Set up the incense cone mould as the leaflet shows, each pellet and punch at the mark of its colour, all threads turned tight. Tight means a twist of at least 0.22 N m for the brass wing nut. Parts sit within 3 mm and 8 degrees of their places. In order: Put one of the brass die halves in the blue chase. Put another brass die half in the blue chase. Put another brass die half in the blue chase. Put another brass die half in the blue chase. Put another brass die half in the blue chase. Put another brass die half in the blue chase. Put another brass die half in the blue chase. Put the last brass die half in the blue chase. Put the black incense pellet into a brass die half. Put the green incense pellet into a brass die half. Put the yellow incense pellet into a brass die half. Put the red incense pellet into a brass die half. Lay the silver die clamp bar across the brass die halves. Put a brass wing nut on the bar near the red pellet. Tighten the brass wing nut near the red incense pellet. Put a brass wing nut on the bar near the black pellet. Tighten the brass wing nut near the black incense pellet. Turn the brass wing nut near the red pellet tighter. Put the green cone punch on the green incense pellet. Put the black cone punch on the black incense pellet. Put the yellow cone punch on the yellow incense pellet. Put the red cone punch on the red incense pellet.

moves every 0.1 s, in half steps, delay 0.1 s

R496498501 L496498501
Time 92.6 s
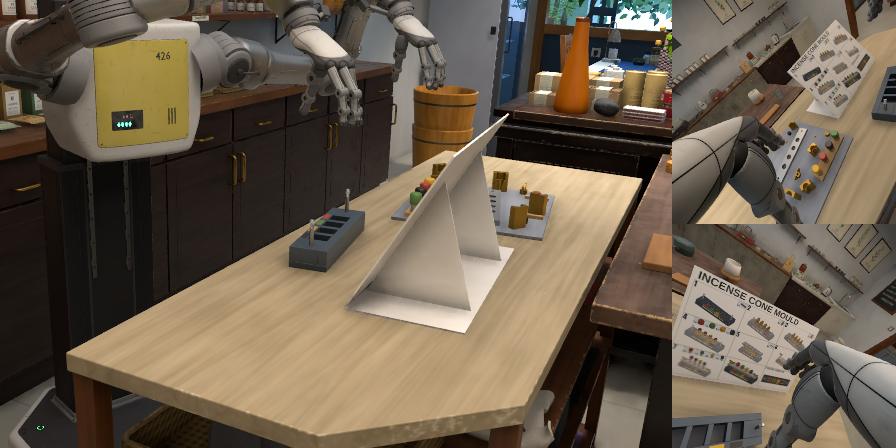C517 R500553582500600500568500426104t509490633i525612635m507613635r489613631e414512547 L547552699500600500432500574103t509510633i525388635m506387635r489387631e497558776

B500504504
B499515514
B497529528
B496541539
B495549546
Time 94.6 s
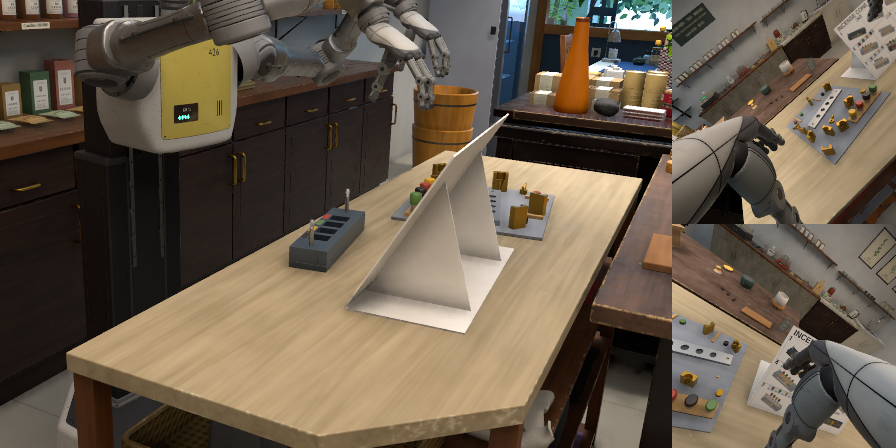C517 R535553632500600500581500442104t509490633i525612635m507613635r489613631e458512581 L557552756500600500419500558103t509510633i525388635m506387635r489387631e493558822

Li499500500m500505500r500501500
Li496500500m499530495r499519501
Li494500500m499557473r499551488
Li493500500m500554455r500565456
Lm501530454r501545447
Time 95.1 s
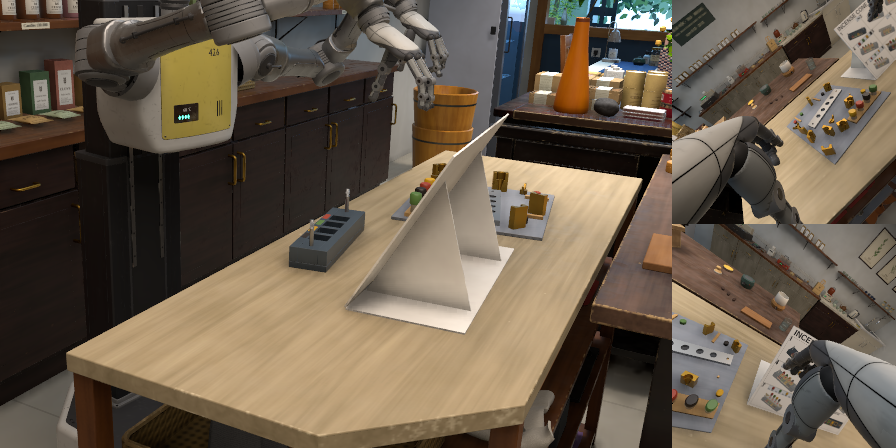C517 R535553632500600500581500442104t509490633i525612635m507613635r489613631e458512581 L558552756500600500419500558082t509510633i520388635m506435619r488427626e493558822

Lm501509473r502517460
Lr501502484
Lm500501497r501501493
Lr500499495
hold
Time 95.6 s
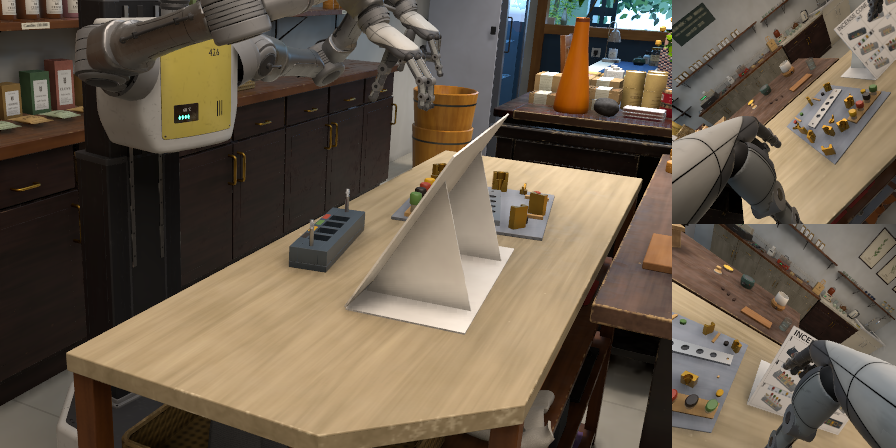C517 R535553632500600500581500442104t509490633i525612635m507613635r489613631e458512581 L558552756500600500419500558073t509510633i517388634m506453581r489458574e493558822

hold
hold
L500500494500504500500
L508508484500508502500e514500492
L516514472498514504500e524504486
L525522460496522504500e534504478
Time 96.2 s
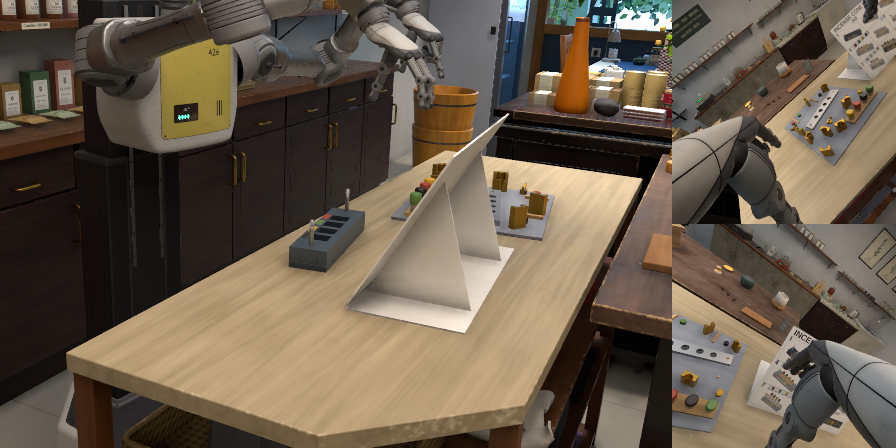C517 R535553632500600500581500442104t509490633i525612635m507613635r489613631e458512581 L559553754499600500421499562073t509510633i517388634m506453581r489457571e494558821

L533526448496528504500e540504475
L537530438496532504500e548502469
L539534430496534504500e552500465
L543538427496536502500e555498461
L545536423496536502500e557494457
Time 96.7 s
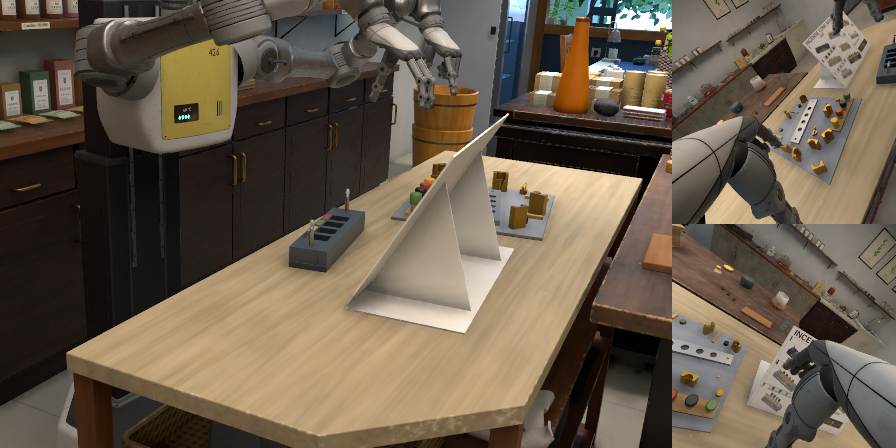C517 R535553632500600500581500442104t509490633i525612635m507613635r489613631e458512581 L569562739493600498441497581073t509510633i517388634m506453581r489457571e505558814

L545536425496536500500e557488455
L545536429496532498500e551482459
L543534437496530494500e547480459
L543528445496526492500e540478463
L541524455498522492500e536474464
